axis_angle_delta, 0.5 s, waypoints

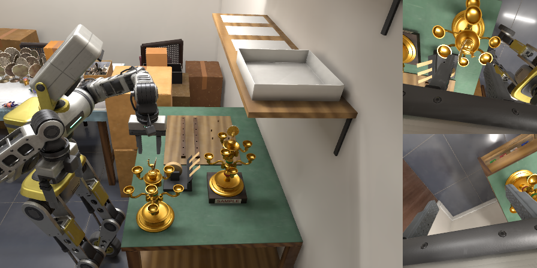R 280 -320 348, 0 0 -100, 0 100 0, 110. L 437 -96 343, 0 -1 -100, -97 -24 1, 48. Base. Camera 735 -818 966, -14 80 -58, 98 21 5

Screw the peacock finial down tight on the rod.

right position: 0.0 0.0 0.0
left position: 0.6 0.2 -9.9; rotation: 0.41 -0.91 -0.05 0.5
base: 0.0 0.0 0.0
